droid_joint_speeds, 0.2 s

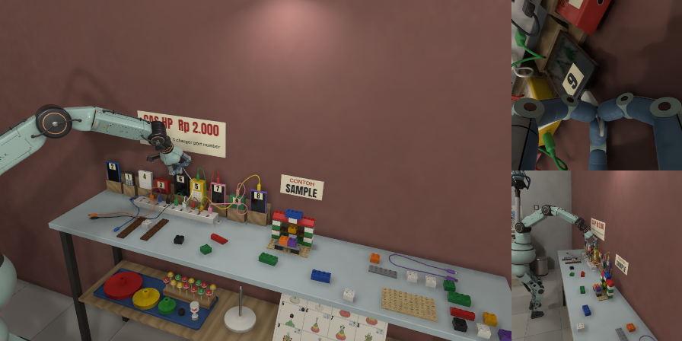R joints 48 48 58 40 44 -59, 573 -514 194, 60 -12 -79, 78 -15 61, 5, tips 0 -9 130, 10 5 131, -9 7 131. Torso joints 282. Base. Camera -843 -1049 829, 91 13 -39, 16 -99 4

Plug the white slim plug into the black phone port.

[0.00, 0.01, 0.00, 0.00, 0.00, 0.00, 1.00, 0.000, 0.000, 0.000, 0.000, 0.000, 0.000, 0.000, 0.000, 0.000, 0.000, 0.000, 0.000, 0.00]
